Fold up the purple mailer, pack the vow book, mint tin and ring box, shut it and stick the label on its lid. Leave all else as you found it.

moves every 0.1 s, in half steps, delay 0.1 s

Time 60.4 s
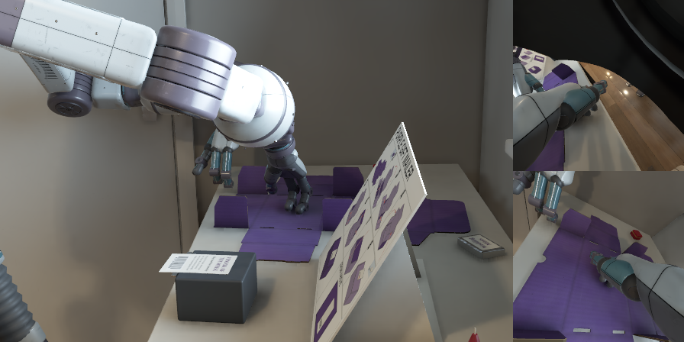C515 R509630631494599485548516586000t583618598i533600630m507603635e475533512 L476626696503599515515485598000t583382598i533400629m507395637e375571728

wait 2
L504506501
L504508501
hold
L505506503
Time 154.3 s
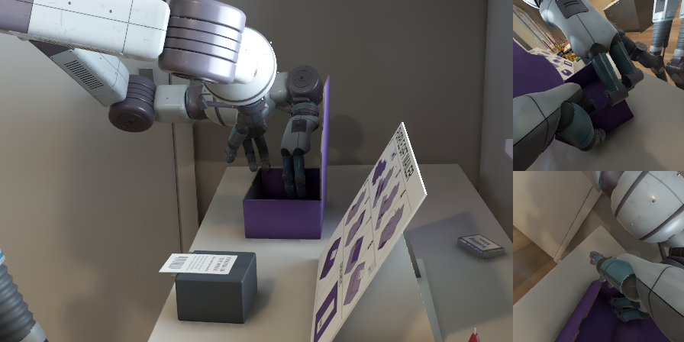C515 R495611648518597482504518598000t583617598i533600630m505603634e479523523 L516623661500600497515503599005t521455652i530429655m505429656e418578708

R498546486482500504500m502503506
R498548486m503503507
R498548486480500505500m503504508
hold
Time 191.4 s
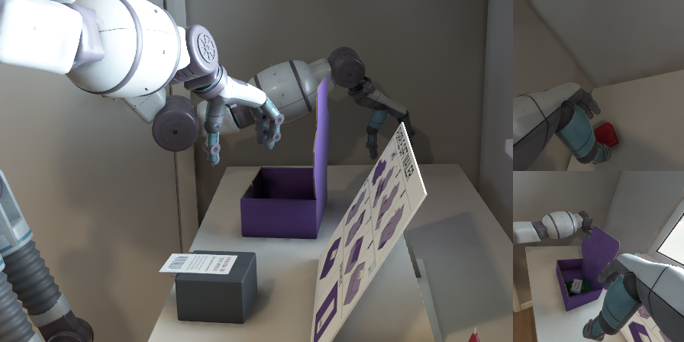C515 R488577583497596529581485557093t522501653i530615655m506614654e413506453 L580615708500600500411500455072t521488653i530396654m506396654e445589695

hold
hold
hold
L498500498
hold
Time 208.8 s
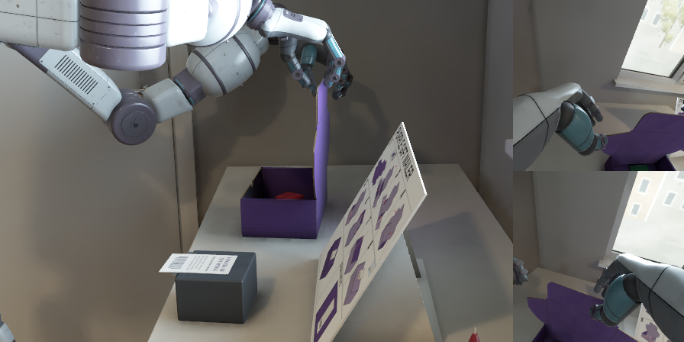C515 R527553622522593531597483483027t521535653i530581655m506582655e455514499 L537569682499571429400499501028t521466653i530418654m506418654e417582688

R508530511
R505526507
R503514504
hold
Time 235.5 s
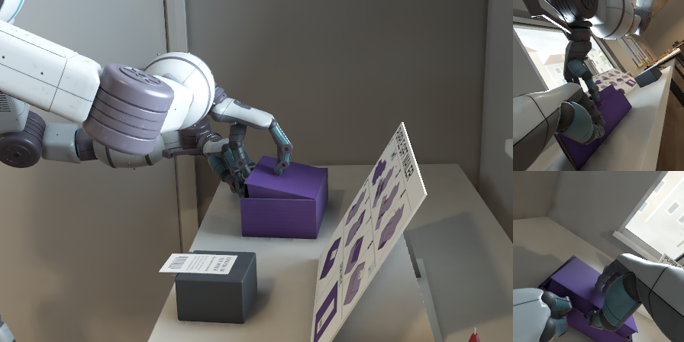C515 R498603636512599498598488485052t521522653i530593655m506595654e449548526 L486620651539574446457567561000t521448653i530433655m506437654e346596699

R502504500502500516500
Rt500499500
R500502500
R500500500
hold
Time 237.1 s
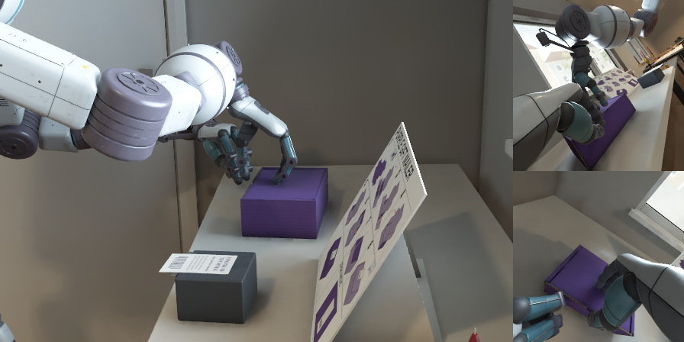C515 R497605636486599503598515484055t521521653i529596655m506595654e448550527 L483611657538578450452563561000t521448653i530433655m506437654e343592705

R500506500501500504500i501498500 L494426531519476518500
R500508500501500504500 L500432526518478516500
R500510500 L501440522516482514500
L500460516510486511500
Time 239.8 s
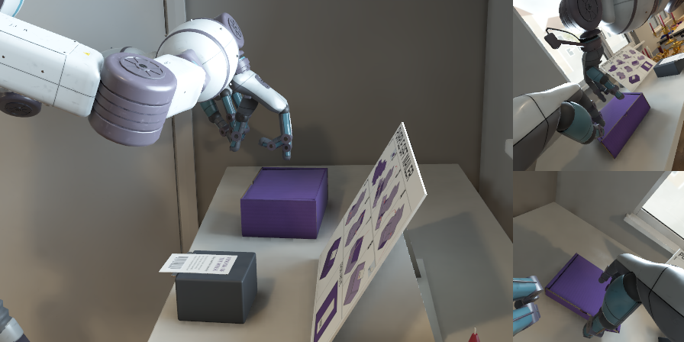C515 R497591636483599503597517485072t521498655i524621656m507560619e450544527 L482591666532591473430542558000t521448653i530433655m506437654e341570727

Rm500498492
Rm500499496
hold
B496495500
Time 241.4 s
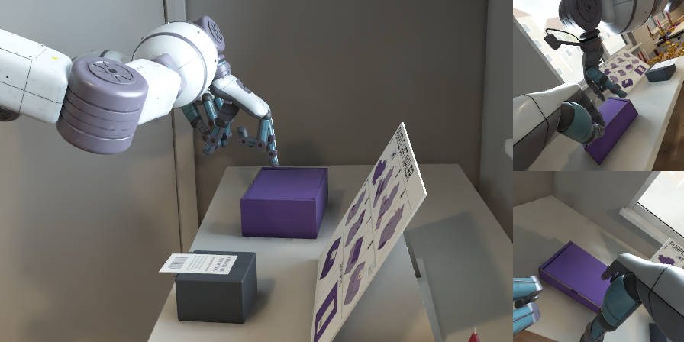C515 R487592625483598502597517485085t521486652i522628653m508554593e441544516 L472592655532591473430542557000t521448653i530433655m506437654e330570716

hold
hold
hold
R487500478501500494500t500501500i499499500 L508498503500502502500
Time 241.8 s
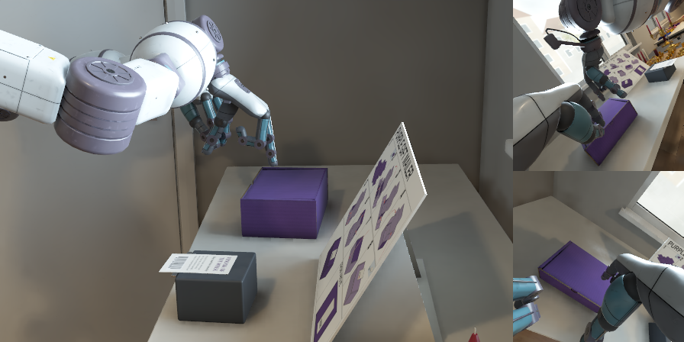C515 R487591625483599503597517485085t521486652i522628653m508554593e440544516 L471591655532591473430542558000t521448653i530433655m506437654e330570716

R475500453502502484500t500504501i499496501 L519494507503506504500
R464504428503502475500t500507501i500493501 L534492511505510503500
R456506413502502471500t500509501i500493500e480514398 L545492516505514505500
R450508404502504469500t500510500i500493499e475512392 L555490520505516507500
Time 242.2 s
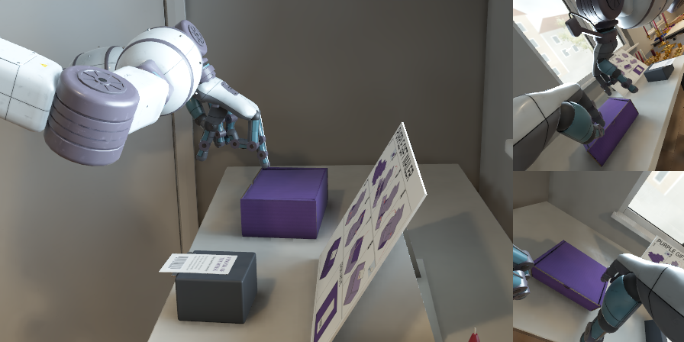C515 R483591616494600504599506484077t521490653i521621655m508554593e438547505 L475591657530592473432540561000t521448653i530433655m506437654e336568719

R450506404502504469500t500511500i500494498e467512394 L560488522505518509500
R448508404502502469500t500511500i500493499e461512398 L560488524507518509500
R448506404501504467500t500511500i500492500e458508401 L560486524507518509500
R448510402501504467500t500511500i500490500e454510403 L560488524507518509500
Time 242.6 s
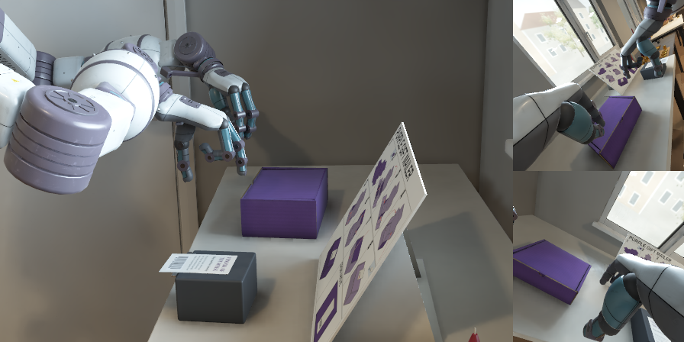C515 R473593596518598506597483482059t522504653i521612654m508554593e432549482 L487588661521594474438533571000t521448653i530433655m506437654e355560723

R448508402502504469500t500511500i500489500e450506406 L560486524507518507500
R448510402502504469500t500511500i500489500e445506409 L560488522505518509500
R450508404501504467500t500510500i500489500e439504412 L562484522505516509500
R450512404501502467500t500509500i501489500e435504412 L560488524507516509500
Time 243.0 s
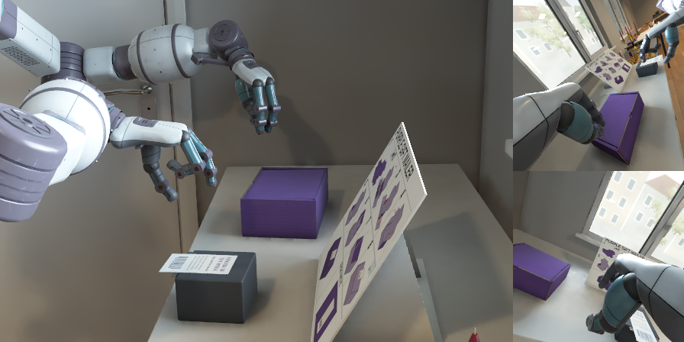C515 R463594575541591508590461478039t521517653i521598654m508554593e421550461 L500586667511596475447526580000t521448653i530433655m506437654e375556722

R450512402501502467500t500509500i501489500e431502415 L558490522507516507500
R450512402503504467500t500509500i500496500e428500419 L551490517507514507500
R452510404503504467500t500502500i500496500e418500423 L542490514507512505500
R452510404501504467500t500502500e394512420 L528492510505510503500
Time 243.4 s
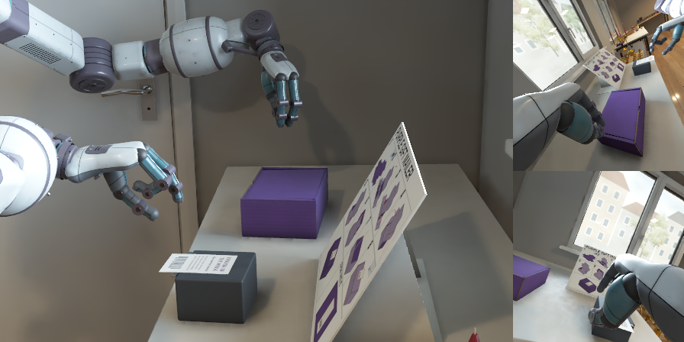C515 R453595554562578509577441475022t521528653i522587655m508554593e406551442 L512584672502598479455520587000t521448653i530433655m506437654e393554716

R454516405501504467500m500500499 L517496506502506502500
R475532421502504471500t500509498i501491498m500500497 L508498503
R502548443501502478500t500502500i500499500m500501500
R520550471t500504499i500496499m500501500e490506497
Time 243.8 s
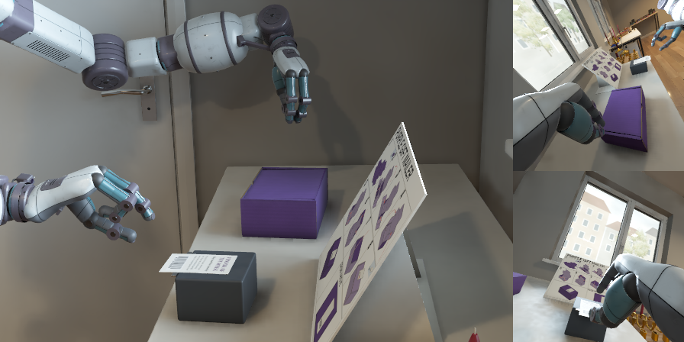C515 R445598535578562509561426472017t521531653i523583654m508554592e386552428 L516582673499598480460518590000t521448653i530433655m506437654e401552712

R525536492t501509498i501492498m500500497 L502502502
R516518502t500498501i500503501m500500501
hold
hold
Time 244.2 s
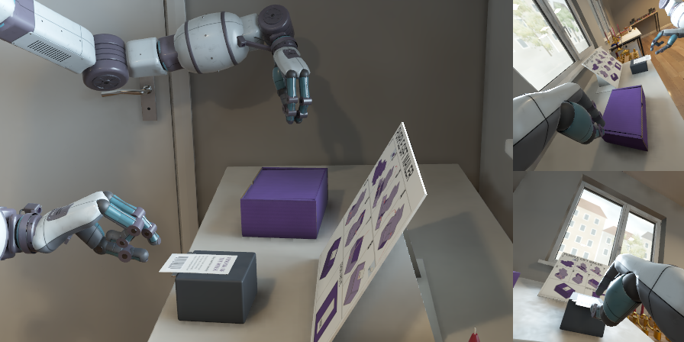C515 R449605531581558508558423472007t522538652i524577653m508554590e385553428 L516583673499598480459518590000t521448653i530433655m506437654e401552712

hold
R512508498t500502500i500498500
R524516499500502500500t500502500i499499500
R526516500t501508499i501493499m500500499
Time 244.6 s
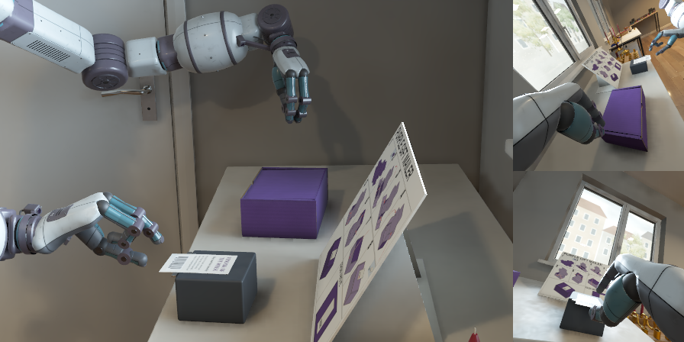C515 R450606531581558508558423472017t521532653i523584655m508555593e385553428 L516582673499598480459518590000t521448653i530433655m506437654e401552712

R522514501t500502500i500498500m500499500
R520514499t500502500i500498500e511500507
R518514499t500509498i501491498m500500498e513500508
R518512501t499500500i500499500m500501500
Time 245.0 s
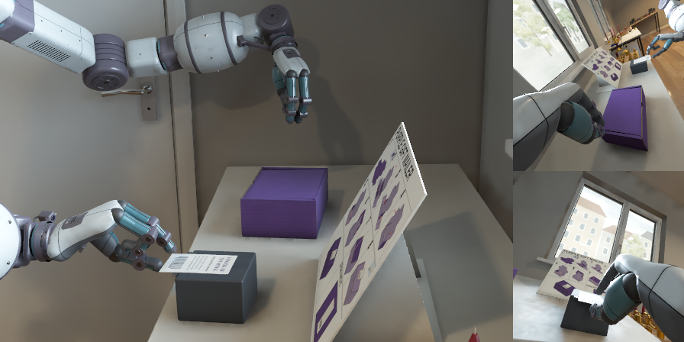C515 R455609531581558508557423471010t522537653i523580655m508554593e387554430 L516582673499598480459518590000t521448653i530433655m506437654e401552712

R516510502t500498500
R510506501
Rm500500501
hold
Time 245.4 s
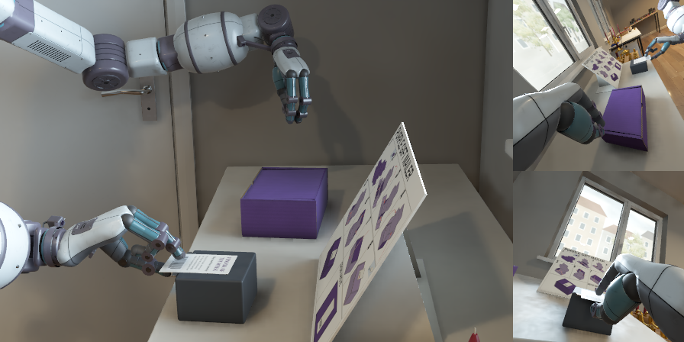C515 R458612531581558508557423471009t521537653i523579655m508555593e388555431 L516582673499598480459518590000t521448653i530433655m506437654e401552712

hold
Rt500503500i500497500
Rt500504500i501496500
Ri501495500
Rt500503500i501495500
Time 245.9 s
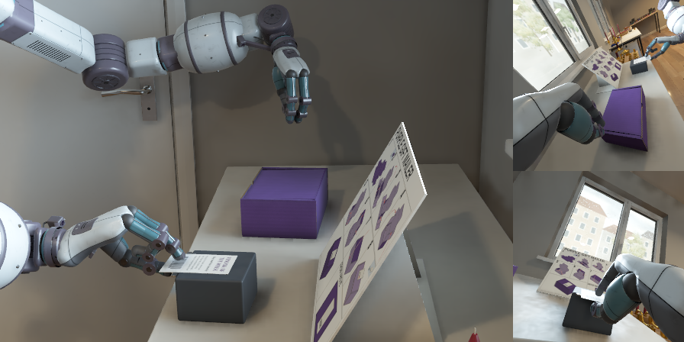C515 R458612531581558508557423471005t522540653i524576655m508555593e388555431 L516582673499598480459518590000t521448653i530433655m506437654e401552712

Rt500503500i500496500
Rt500503500i500496500
Rt499503500i500495500
Rt500503500
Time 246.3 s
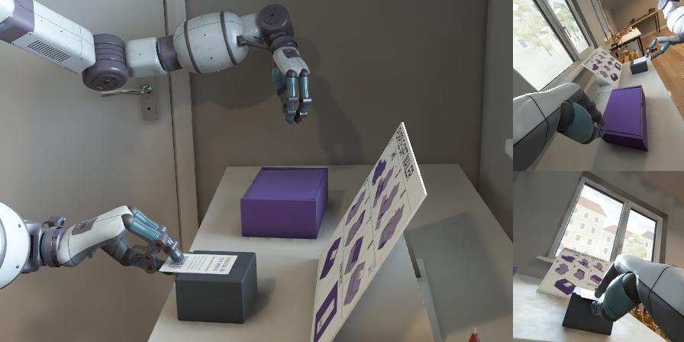C515 R458612531581558508557423471000t522543653i524571655m508555593e388555431 L516582673499598480459518590000t521448653i530433655m506437654e401552712

Rt500503500i501495500
Rt500504500i500500499
Rt500505500i500500499
Rt500502499i500496499
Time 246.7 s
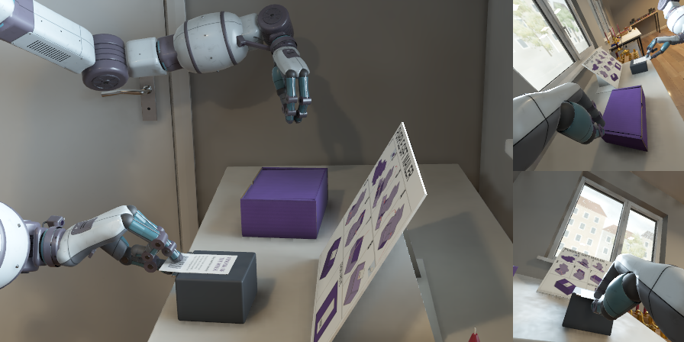C515 R458611531581558508557423471000t521545653i524569655m508555593e388555431 L516582673499598480459518590000t521448653i530433655m506437654e401552712

Rt500504498i501491498m500500498
Rt500507497i502486496m500499496
R500498500t501510497
R500490500m500500496
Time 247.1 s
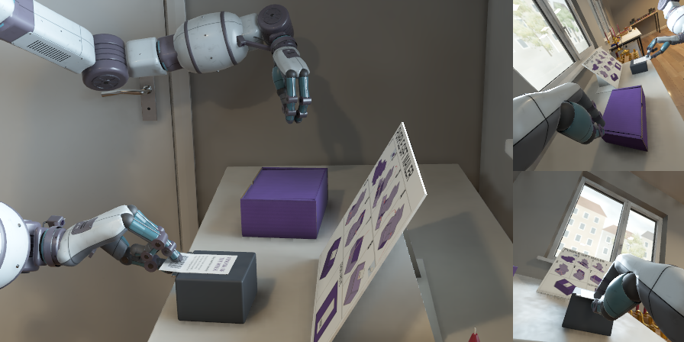C515 R458611531581558508557423471000t521545653i525567655m508554590e388555431 L516582673499598480459518590000t521448653i530433655m506437654e401552712

R500484500m500500496
R500480500m500500496
R498470500m500500496e503484494
R496452501m500500496e505476489
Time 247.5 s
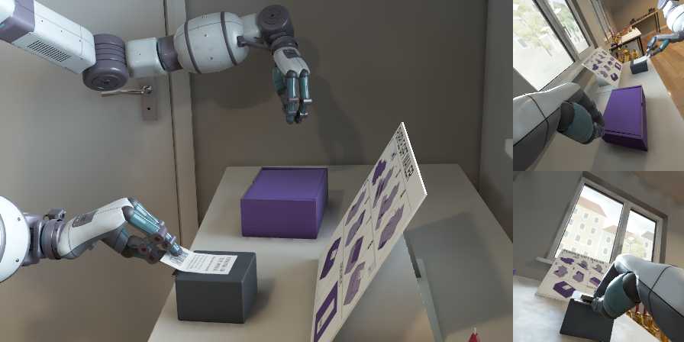C515 R459608531581558507557423471000t522548652i525565655m508554586e388554430 L516583673499598480459518590000t521448653i530433655m506437654e401552712

R496436501t500505499i501493498m500500496e502472486
R500430502t500502499i501496499m500500496e502472484
R508432513t500501499i501497499m500501498e511478494
R517440532m500501500e528490514
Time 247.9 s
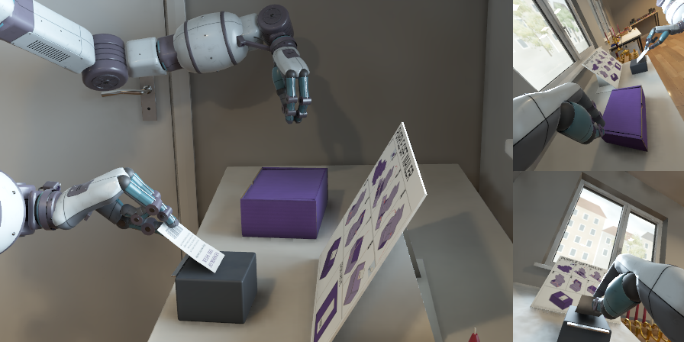C515 R458594532581558508558424471000t522548652i525564655m509554580e389548427 L516582673499598480459518590000t521448653i530433655m506437654e401552712

R528456559i500498499m500501502e550508539
R538478584m500500502e568528567
R546492599e575538586
R549496602e572536593
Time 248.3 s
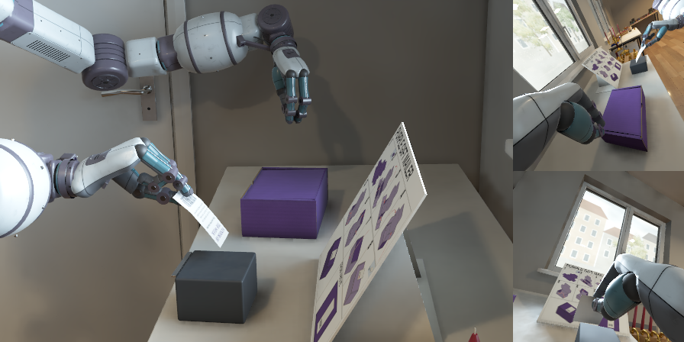C515 R465586546581558508558424471000t522547652i525564654m509555582e399549435 L516583673499598481459517590000t521448653i530433655m506437654e401552712

R547494602t500503500e566530596
R544496601t501504499i501496499e560528597
R544496601500500500500t501505499i501495499m500500498e554524597
R546496601t501506499i501493498e550520598
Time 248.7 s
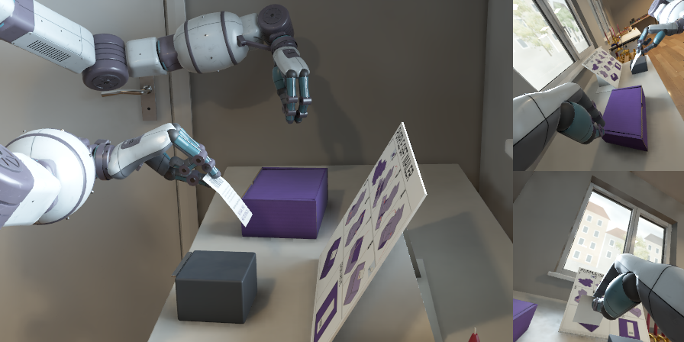C515 R475585568581558507557423471000t522548652i525565655m509555582e413556455 L516582673499598481459517590000t521448653i530433655m506437654e401552712

R547496602500500500500t501507498i501492497m500501497e544516599
R546496601t501508498i501492497e540514599
R546496601t501508497e536510598
R546496601t501508497i501491497e518526596
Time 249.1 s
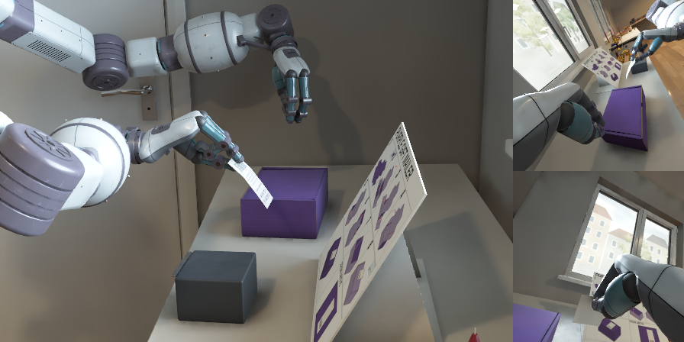C515 R485584590581558506557423471000t522548652i525564655m509556579e423560477 L516582673499598481459517590000t521448653i530433655m506437654e401552712

R544496601e503538596
R544498601500500500500e508526598
R546498601e516506601
R546494599502500500500e516494599
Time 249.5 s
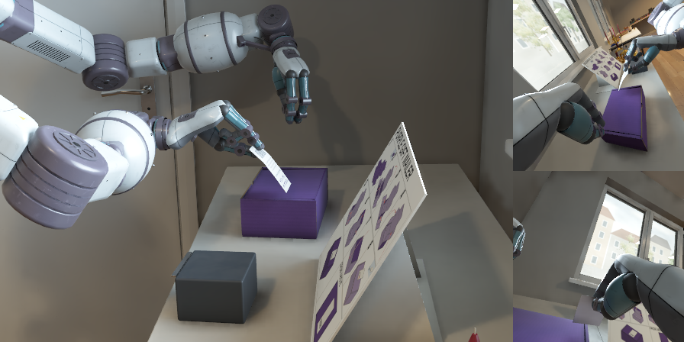C515 R495584612581558506557423471000t522548652i525563655m509556579e426566499 L516582673499598481459517590000t521448653i530433655m506437654e401552712

R540498583e512492583
R529498561e500502561
R517500534e493512533
Re493510511
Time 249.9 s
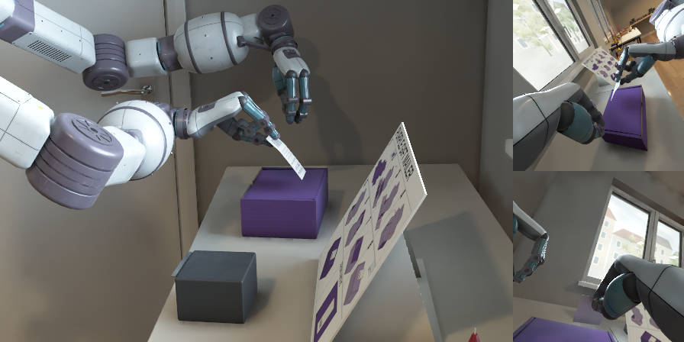C515 R503583629581558506557424470000t522548652i525563655m509556579e428565518 L516583674499598480459518590000t521448653i530433655m506437654e401552712

hold
Rt501506499i501495499
Rt501503500i500498500
Rm500499502
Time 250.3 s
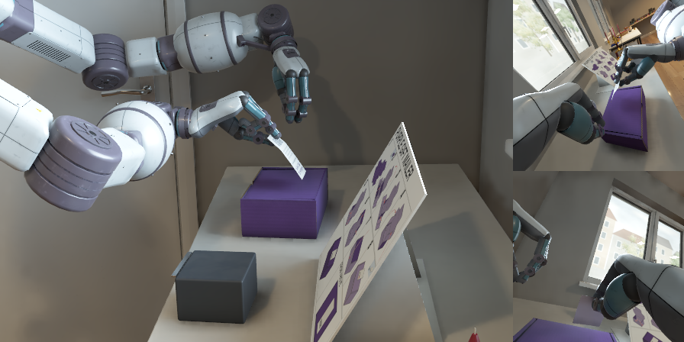C515 R503583629581558506557423470000t522548653i525564655m509556579e427566519 L516582673499598480459518590000t521448653i530433655m506437654e401552712

Rt501503499m500499503
R506508499504502499500
R512516498506504501500 L499500496
R516524498506506501500 L503506477502506502500
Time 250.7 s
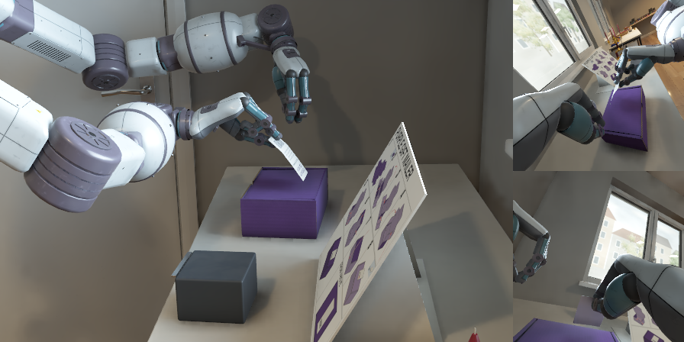C515 R504584629581558507557424468000t522546653i525563655m509555582e427567519 L516582673499598480459518590000t521448653i530433655m506437654e401552712

R516522498508506501500 L506510455504512501500
R510524497 L510516428506518501500
R504520497502502500500 L514518409508522501500
R500518498500502502500 L514520397508524501500
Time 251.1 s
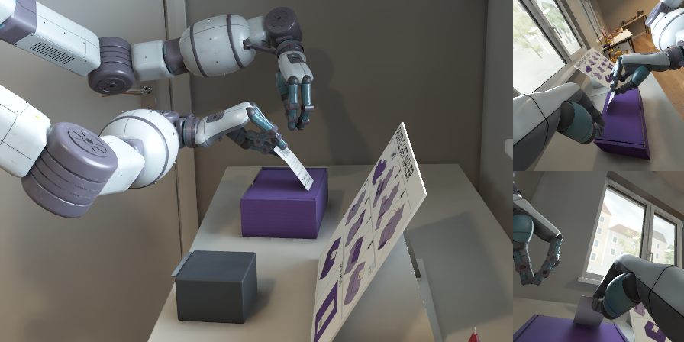C515 R506589629581558506556426463000t522546653i525563655m509555582e425570522 L517585662497599484469514594000t521448653i530433655m506437654e405554708

R496516501503500506500 L514518395508524501500
R490516503504500514500e498502498 L512520397508524501500
R486514502503500520500 L512520399508524501500
R486514502503500522500t501505498m500500501 L510522410508522499500
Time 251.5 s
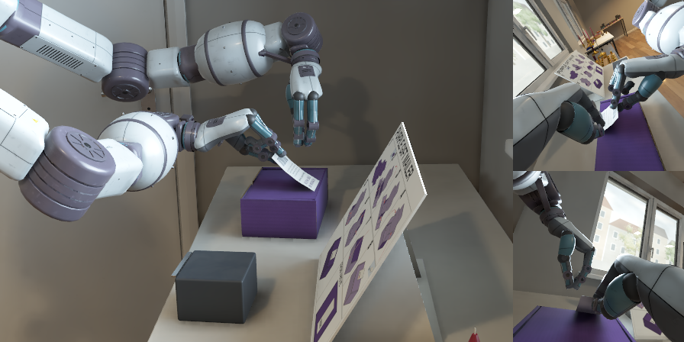C515 R505593629577563507561431462000t522546653i525563655m509555582e424571522 L520590640494599491486508599000t521448653i530433655m506437654e417557696

R488516502505500520500i500499500 L506528426506518499500
R490518503505500520500t501505499 L500534454504510501500
R494516503505500520500 L495540478502506500500
R494518503503500518500t501504499 L491542495
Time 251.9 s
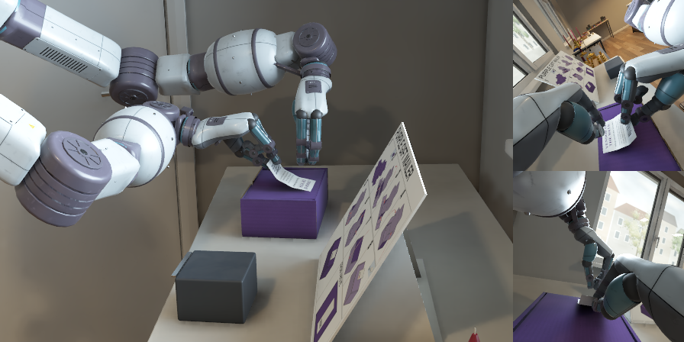C515 R502597629566574509571442460000t522547653i525564655m508555583e422573522 L521596626493600496498503600000t521448653i530433655m506437654e424559686

R494518501502500516500e498502498 L488542502
R494516501502498514500 L492534501
R498512500502500512500 L496524501
R498510500501500510500 L498518500
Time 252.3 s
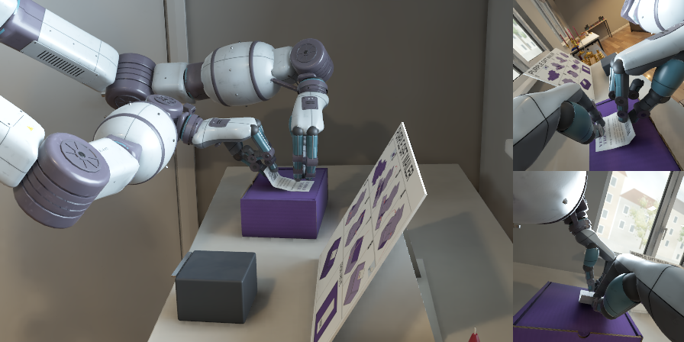C515 R501601630558581511577451459000t522548653i525565655m508555583e421574522 L519604626493600496499504600000t521448653i530433655m506437654e422562685

R498508500503500506500 L498516502
L500510500
R498500500500500502500
R500500500 Lt501489496i499507497m500502499
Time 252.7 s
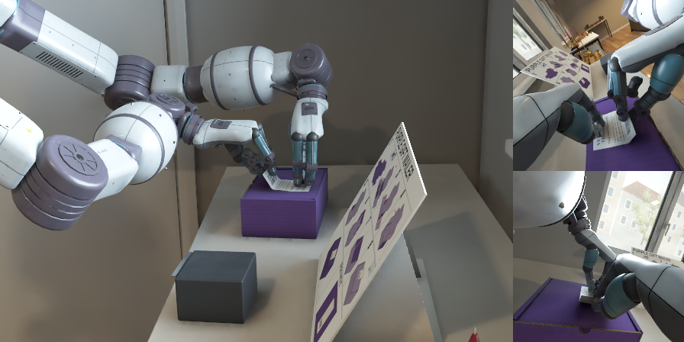C515 R500602630555583512578454458000t522547653i525565655m508555583e420575523 L519607626493600496498504600000t521448653i530433655m506437654e421563685

Lt502481493i499513495m500505498
L500502502t503477491i499515494m500506497
hold
Lt503481493i500513495m501504498
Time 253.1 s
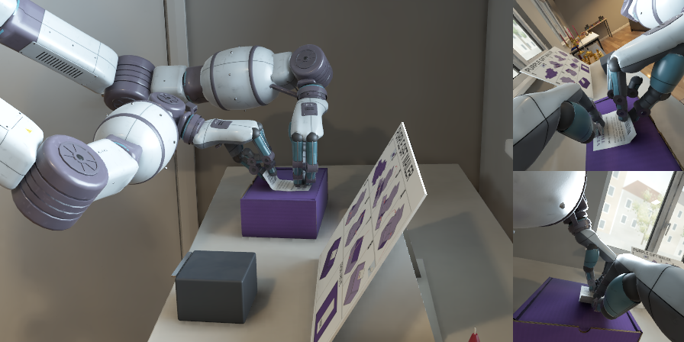C515 R500602630554583511579454459000t522547653i525565655m508555583e420575523 L519607626493600496498504600000t521445652i530434654m505438653e421563685

L500502502t503484493i500512495
L500504500t503485494i499511495m501503498
L500506500
Lt503479491i499514494m500505498
hold
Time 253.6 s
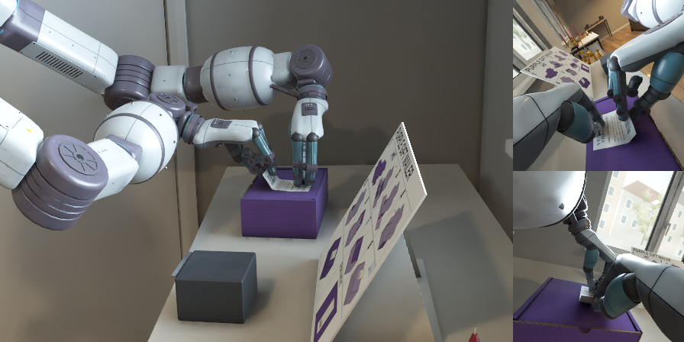C515 R500602630554583511579454459000t522547653i525565655m508555583e421575523 L519607626493600496498504600000t521445652i530433654m506438653e421563685

hold
hold
hold
hold
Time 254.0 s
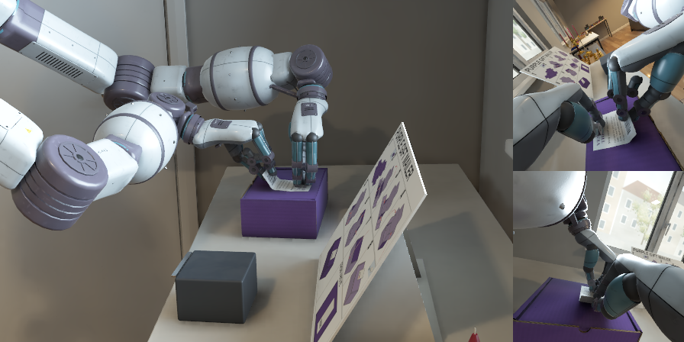C515 R500602630554583511579454459000t522547653i525565655m508555583e420575523 L519607626494600496498504600000t521445652i531434654m506438653e421563685

hold
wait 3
L506504499
L504506499
L498506502
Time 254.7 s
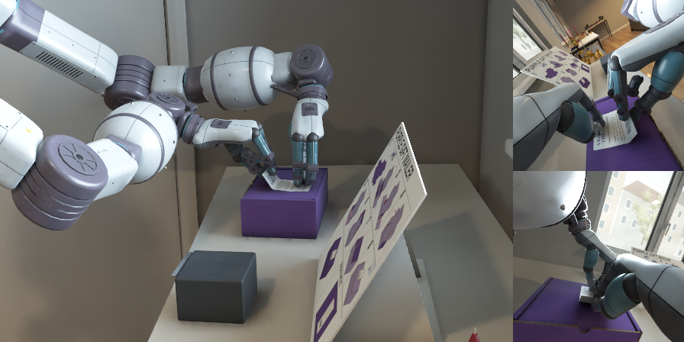C515 R500602630554583511579454459000t522547653i525565655m508555583e421575523 L519607626493600496498504600000t521445652i531434654m506439653e421563685

L490506503
R500500500 L486506504
L488506504
L492506501
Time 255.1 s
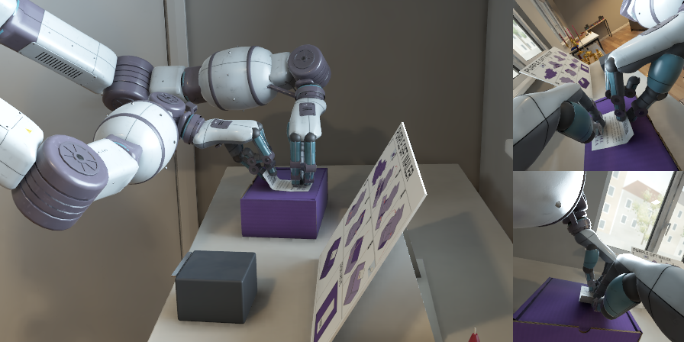C515 R500602630554583512579454459000t522547653i525565655m508555583e421575523 L518607627494600496498504600000t521445652i531434654m506438653e420563686

L494506501
hold
hold
hold
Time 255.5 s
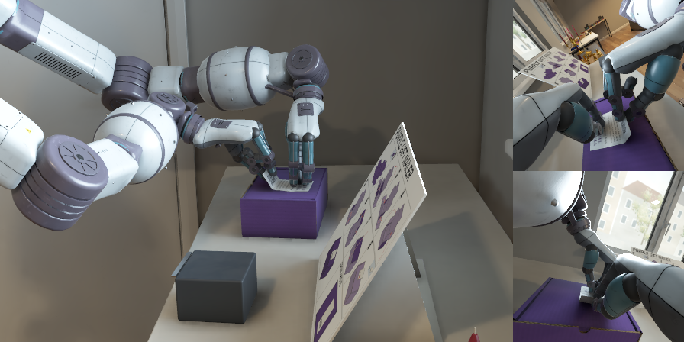C515 R500602630554583512579454459000t522547653i525565655m508555583e421575523 L517607627494600496498504600000t521445652i531434654m506438653e419564687

Rt501502500i500498500 L498508498
Rt501500500i500499500 L498510498
Rt500499500i500501500 L498512498
L498514500
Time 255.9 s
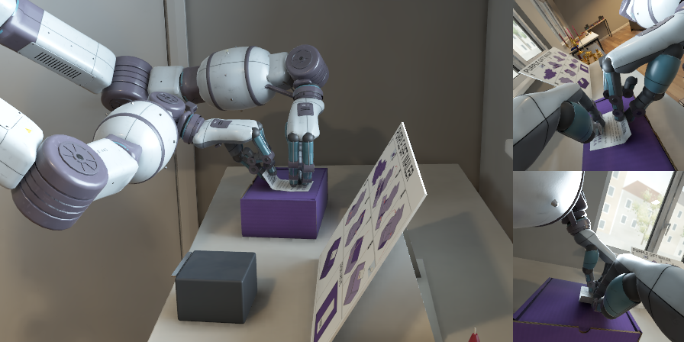C515 R500602630554583511579454459000t522547653i525565655m508555583e421575523 L517607627494600496498504600000t521445652i531434654m506439653e419564687

R502500500500500502500t500499500i500502500e510490497 L498516500
R502500500501498504500t500498500i500502500e517482494 L498518498
R504500499501498504500t500494500i499505500e517480492
R504504499501498506500t500491500i499509500m500499505e515482494
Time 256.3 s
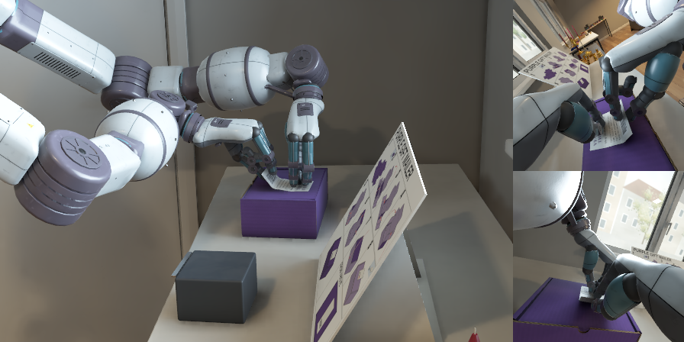C515 R500602630553584512580456459000t522545653i525567655m508555583e422573522 L517607627494600496498504600000t521445652i531434654m506439653e419564686

R506500499502496512500t500491500i499508500m500500507e515482490 L498520500
R506500499503492520500t500493500m500500506e518478485
R506502499508492525500t501495500m500499504e518480481
R504500499512494531500m500500503e517478479
